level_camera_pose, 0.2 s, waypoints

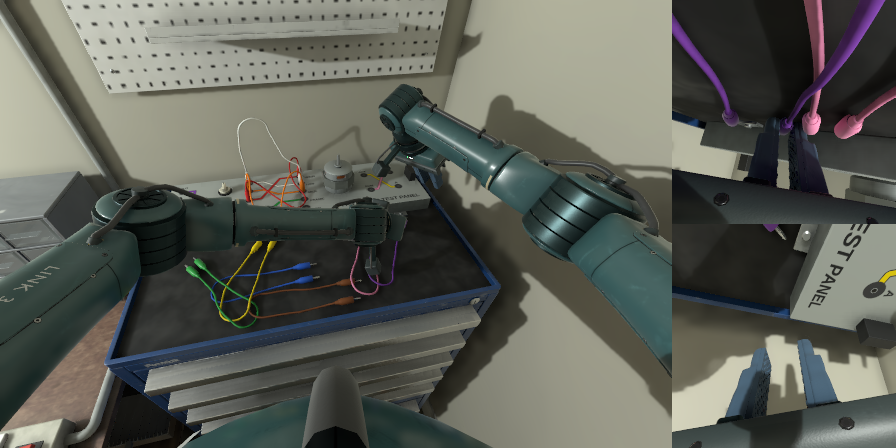R 213 371 541, 49 84 22, -61 15 78, 26. L 106 451 493, 28 63 73, -94 0 35, 10. Base. Head 0 43. Camera 1427, 0 68 73, 100 0 0
R553593385549584522439515578026 L527613373528563573406500535010 B500500500 E500500

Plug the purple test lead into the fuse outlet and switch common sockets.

L526611373527563573406501534000
